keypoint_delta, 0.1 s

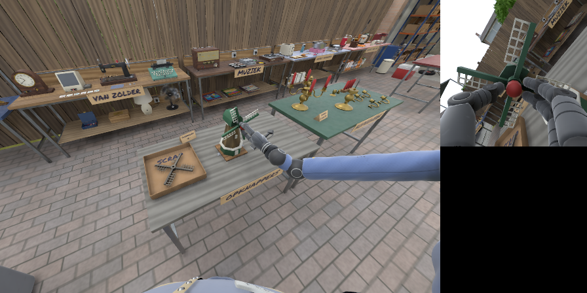R 134 491 690, -47 1 88, 46 85 24, 35, tips 0 -30 177, 15 28 178, -15 28 178. Base. Camera 767, 0 68 74, 100 0 0

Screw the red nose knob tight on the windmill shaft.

R500500500503506502496494498t500505500i500494500m500496501 B500500500
